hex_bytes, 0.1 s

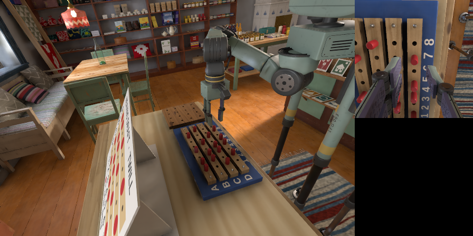R 102 361 537, 0 100 -1, 96 0 28, 36. Base. Camera 472, -6 54 84, 99 11 0

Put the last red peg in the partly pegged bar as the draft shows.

7437B873F8008008005DF800800800
